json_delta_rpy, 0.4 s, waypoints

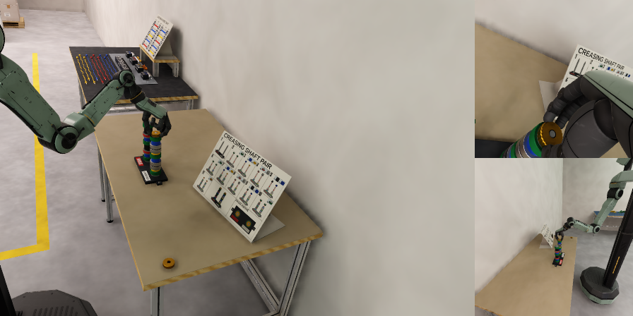R 531 401 239, 1 1 -100, 99 -17 1, 31, tips 13 30 148, 32 77 149, 8 82 151, -13 51 67. Base. Camera 499 -971 947, 25 82 -51, 97 -22 13

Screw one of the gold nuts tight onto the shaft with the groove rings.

{"arm": {"position": {"x": 0.0, "y": -2.6, "z": 0.2}, "rotation": {"roll": -0.4, "pitch": 0.6, "yaw": -15.7}, "grip": 0.14, "thumb": {"thumb_x": 15.8, "thumb_y": 29.0, "thumb_z": -8.0}, "index": {"index_x": -3.5, "index_y": -11.4, "index_z": -3.8}, "middle": {"middle_x": -1.2, "middle_y": -17.5, "middle_z": -7.1}, "ring": {"ring_x": 0.0, "ring_y": 0.0, "ring_z": -0.1}}, "base": {"forward": -0.1, "left": 0.0, "turn_left": 0.0}}
